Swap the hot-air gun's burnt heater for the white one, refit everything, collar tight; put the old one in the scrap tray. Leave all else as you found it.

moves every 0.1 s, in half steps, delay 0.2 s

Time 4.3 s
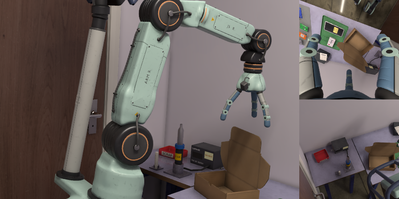C509 R585566619500600500444500583142t500418647i571541647m429541647e509487581

hold
B500502500
B500506500
B500511500
B500516500
B500522500
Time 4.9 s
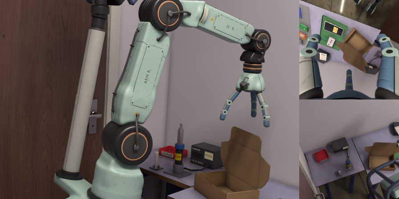C509 R584567620500600500444500583142t500418647i571541647m429541647e508487582

B499526500
B499530500
B499533500
B500534500
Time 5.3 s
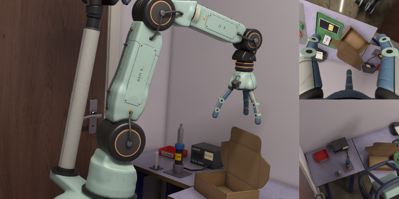C509 R579567629500600500444500583142t500418647i571541647m429541647e503487589

B500535500
B500536500
B499536500
B499534500
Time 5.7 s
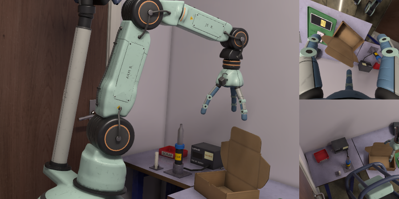C509 R570567641500600500444500583142t500418647i571541647m429541647e495487601

B499532500
B500528500
B500524500
B500519500
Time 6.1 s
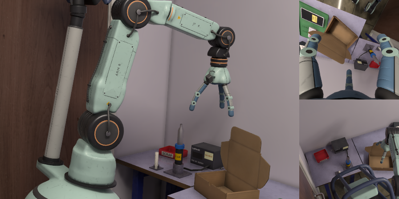C509 R561566653500600500444500583142t500418647i571541647m429541647e486487613

B500514500
B500509500
hold
hold
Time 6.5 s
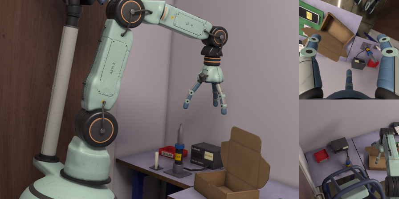C509 R557566660500600500444500583142t500418647i571541647m429541647e481487621

hold
hold
hold
R494506518500522500500t500505500i495497500m505497500
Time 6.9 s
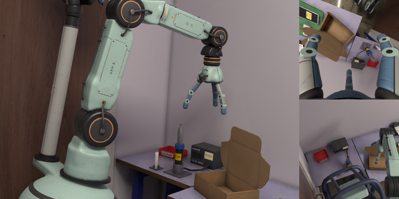C509 R557566660500600500444500583142t500418647i571541647m429541647e481487621

R488512533500548500500t500512500i490494500m510494500
R482518551500574500500t500511500i490494500m510494500
R478520564500594500500t500509499i491495499m509495499
R475522571500602500500t500506500i491495500m509495500
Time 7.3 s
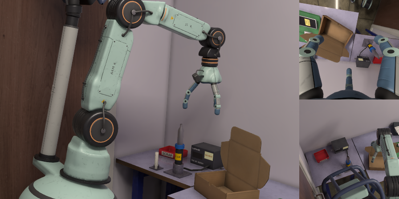C509 R555568665500600500466500594130t500427647i563536647m437536647e481487622

R475524571501604502500t500505500i490495500m510495500
R475524571503604500500t500506500i490494500m510494500
R475522571502604499500t500507500i490494500m510494500
R474522570500604500500t500508500i490494500m510494500
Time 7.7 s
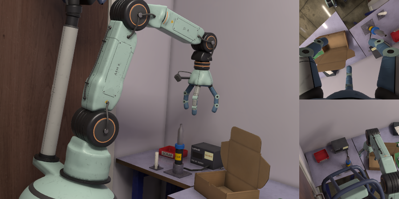C509 R550573680499600500540501592106t500435647i551530647m449530647e485489626

R475522571503604500500t500508500i490494500m510494500
R474524573503604500500t500508500i496498500m504498500
R474524570503602500500t500509500i496498500m504498500
R476524569500602500500t500509500
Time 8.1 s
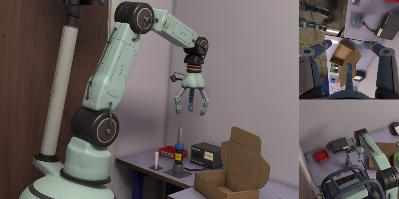C509 R544578696500600500593500537081t500445647i540523647m460523647e488491632

R478524564500596500500t500502500i494496499m506496499
R482532554503576500500t500512498i481489495m519489495
R488542536503552500500t500505499i495497499m505497499
R494562518502530499500t500501500i506503501m494504501
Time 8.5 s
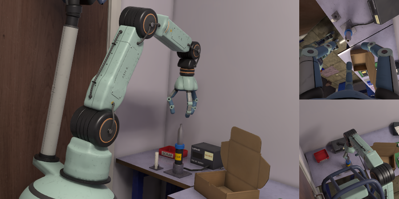C509 R539584710500600499594500465069t500454647i535520646m465520646e491495641

R496576508502514499500t500497501i511506502
R500570503m493504501
R500552500
R499530498
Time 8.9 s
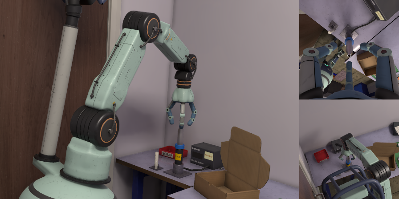C509 R537598714500600500585500447067t500457646i536520646m464521646e494498647

hold
hold
hold
R500506497500520500500t500505500i496498500m504498500
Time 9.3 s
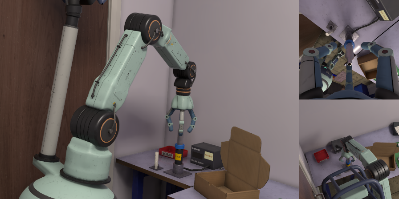C509 R537603714500600500585500448070t500457647i537521646m463521646e495500649

R501514494500544500500
R500522490500568500500t500505500i496498500m504498500
R498528488500586500500t500504500i496498500m504498500
R499534493500594500500t500508498i490494498m510494498
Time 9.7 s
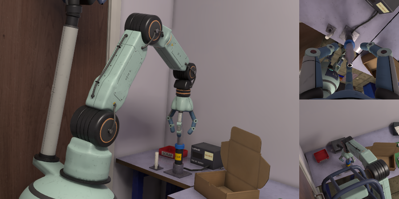C509 R537605713500600500572500430063t500461647i534520646m466520646e496500649

R500538497500596500500t500501500i498499500m502499500
R502540499500596500500
R500538500500590500500
R500530500500572500500
